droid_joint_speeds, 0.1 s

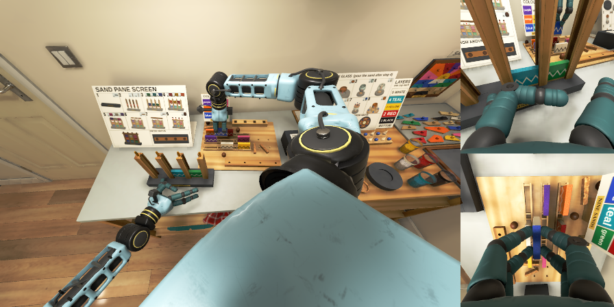R joints 62 71 -75 93 -100 79 -109, 467 -403 133, 1 0 -100, 65 -76 1, 7, tips 19 -12 130, 19 11 131, -19 11 131, -19 -12 130. L joints 44 30 -93 91 70 6 67, 429 -103 79, 35 -89 -29, -93 -36 0, 54, tips 19 92 115, 19 22 85, -19 -74 128, -19 92 115. Torso joints 772. Base. Head -49 55. Camera 102 -56 661, 37 -42 -82, -75 -66 0

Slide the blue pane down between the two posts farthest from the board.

[0.32, -0.35, 0.17, 0.22, 0.05, 0.54, 0.51, 1.00, 0.000, 0.000, 0.000, 0.000, 0.000, 0.000, 0.000, 0.000, 0.000, 0.000, 0.000, 0.000, 0.14, 0.03, -0.12, 0.00, -0.02, 0.06, 0.14, 0.51, 0.000, 0.000, 0.000, 0.000, 0.000, 0.000, 0.000, 0.000, 0.000, 0.000, 0.000, 0.000, 0.000, 0.000, 0.000, 0.00, 0.00, 0.00]
